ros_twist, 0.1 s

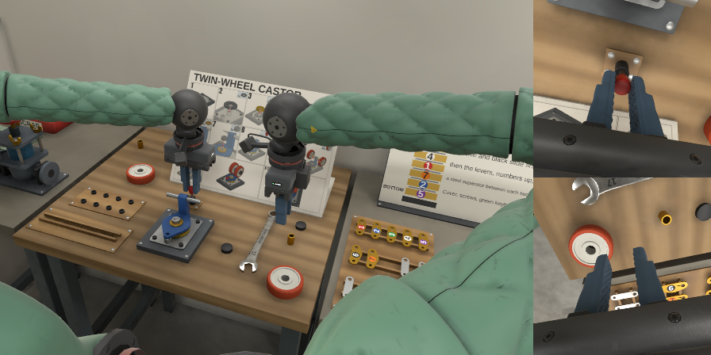R 620 -265 136, -1 -4 -100, 97 -24 0, 24. L 792 -37 55, 0 0 -100, 23 97 0, 15. Base. Camera -45 -251 665, 83 3 -56, 8 -100 6

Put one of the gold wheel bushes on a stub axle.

right_twist: {linear: {x: 0.126, y: -0.042, z: -0.149}, angular: {x: -0.85, y: 0.23, z: 0.05}}
right_gripper: {position: 0.027}
left_twist: {linear: {x: -0.024, y: 0.000, z: 0.236}, angular: {x: 0.00, y: 0.00, z: 0.00}}
left_gripper: {position: 0.009}
cmd_vel: {linear: {x: 0.000, y: 0.000}, angular: {z: 0.00}}
